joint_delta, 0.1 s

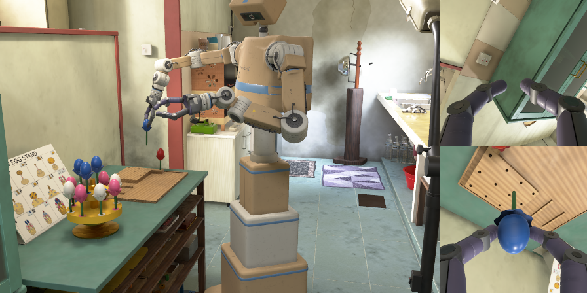R joints 78 62 -86 89 -63 -10 14, 470 -432 290, 34 6 -94, -16 99 1, 34, tips 0 -25 146, 0 25 146. L joints 7 40 -24 128 25 -48 -33, 518 327 467, 99 4 -14, -10 85 -52, 16, tips 0 16 146, 0 -16 147. Torso joints 692. Base. Camera 736 1831 691, -27 -94 -23, -96 28 -1

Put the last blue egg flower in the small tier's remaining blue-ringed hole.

R555493521609391465692485t500505499i500492498 L501501500500498498502500t500500500i500500500
